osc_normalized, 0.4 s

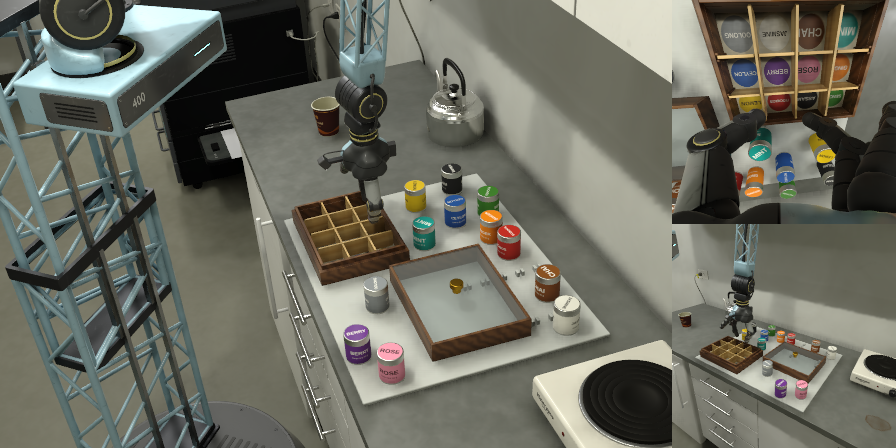R 384 360 121, -5 9 -99, -57 82 11, 50, tips 0 -37 176, 30 124 157, 0 36 178, -30 125 157. Base. Camera 1079 -1110 1204, -39 72 -57, 91 41 -10

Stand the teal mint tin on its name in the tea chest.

[0.505, 0.138, -0.011, -0.073, -0.021, -0.201, 0.13, 0.000, -0.021, 0.000, 0.000, 0.000, 0.000, 0.000, 0.021, 0.000, 0.000, 0.000, 0.000, 0.000, 0.000, 0.000]
